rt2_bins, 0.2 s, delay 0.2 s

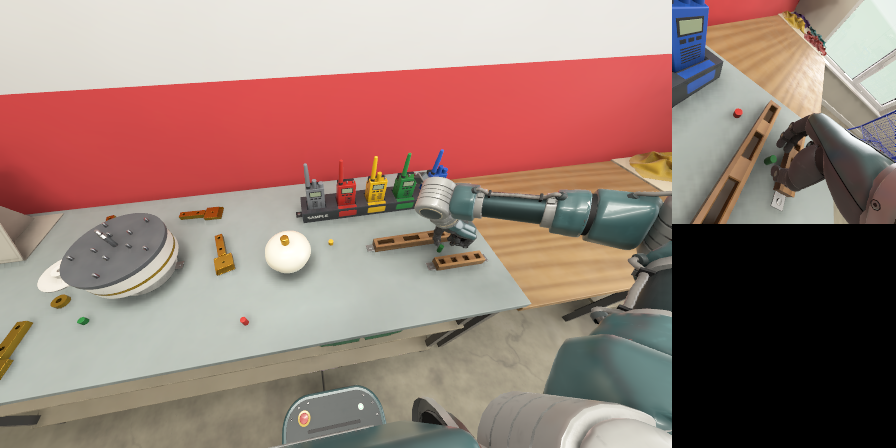R 446 -382 854, 0 0 -100, 0 -100 0, 27, tips 15 25 125, 23 68 126, 6 67 126, -10 40 66, -21 40 59. Base. Head -9 50. Camera 129 -17 1375, 63 -10 -77, -16 -99 0

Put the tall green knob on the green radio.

0 128 128 124 128 128 128 182 128 128 128 128 128 128 128 128 128 128 128 128 128 128 128 128 128 128 128 128
